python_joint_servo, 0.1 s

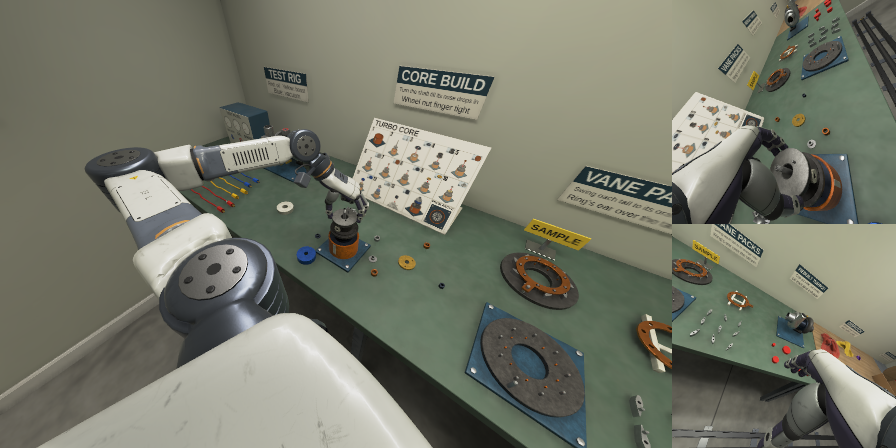R joints -41 72 86 115 90 -98 7, 343 -522 1176, 0 0 -100, 100 0 0, 96, tips 15 -12 123, 21 106 124, 4 106 125, -13 107 122, -28 104 102. L joints 92 108 -92 116 110 -58 -37, 376 457 1006, 1 1 -100, -78 62 0, 64, tips 14 -8 125, 24 -87 125, 6 -87 125, -10 -43 56, -22 -42 51. Torso joints 708. Base. Head 57 43. Camera 96 70 1425, 40 61 -69, 84 -54 0
right.servo_j([-0.718, 1.254, 1.508, 2.002, 1.568, -1.719, 0.115])
right.gripper.move(0.096)
right.move_thumb(0.015, -0.012, 0.123)
right.move_index(0.021, 0.106, 0.124)
right.move_middle(0.004, 0.106, 0.125)
right.move_ring(-0.013, 0.107, 0.122)
right.move_little(-0.028, 0.104, 0.102)
left.servo_j([1.602, 1.892, -1.614, 2.028, 1.911, -1.015, -0.648])
left.gripper.move(0.064)
left.move_thumb(0.014, -0.008, 0.125)
left.move_index(0.024, -0.087, 0.125)
left.move_middle(0.006, -0.087, 0.125)
left.move_ring(-0.010, -0.043, 0.056)
left.move_little(-0.022, -0.042, 0.051)
torso.move(0.708)
base.move(0.000, 0.000, 0.000)
head.move(0.995, 0.756)

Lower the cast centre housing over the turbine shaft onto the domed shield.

right.servo_j([-0.718, 1.249, 1.508, 2.001, 1.568, -1.719, 0.111])
left.servo_j([1.578, 1.896, -1.654, 2.032, 1.902, -0.956, -0.673])
left.gripper.move(0.049)
left.move_thumb(0.017, -0.043, 0.119)
left.move_index(0.022, -0.070, 0.124)
left.move_middle(0.006, -0.068, 0.122)
left.move_ring(-0.010, -0.042, 0.056)
left.move_little(-0.021, -0.041, 0.051)
head.move(0.993, 0.756)
